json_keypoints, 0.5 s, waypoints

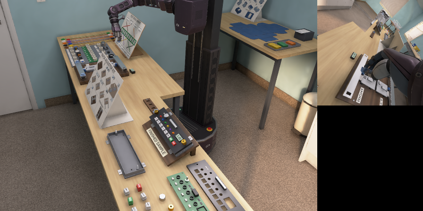R 389 -374 972, 0 2 -100, 33 94 2, 2, tips 11 31 104, 21 45 106, 4 47 105, -8 33 49, -17 32 45. Base. Camera 1384 1382 1707, -51 -66 -55, -79 61 0
{"arm": {"points": [388.8, -376.4, 1092.4, 385.7, -384.7, 972.2, 393.0, -363.6, 972.6], "thumb": [10.9, 31.4, 104.0], "index": [21.0, 45.3, 105.6], "middle": [4.5, 47.4, 105.4], "ring": [-8.1, 33.1, 49.2], "little": [-17.2, 32.3, 45.4]}, "base": [0.0, 0.0, 0.000]}

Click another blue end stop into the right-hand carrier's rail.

{"arm": {"points": [396.4, -421.8, 1018.0, 394.1, -428.8, 897.9, 400.8, -410.0, 898.3], "thumb": [15.3, 52.9, 94.4], "index": [17.4, 33.4, 100.5], "middle": [4.3, 37.7, 100.4], "ring": [-8.2, 33.3, 48.7], "little": [-16.7, 32.2, 45.7]}, "base": [0.1, 0.1, 0.000]}
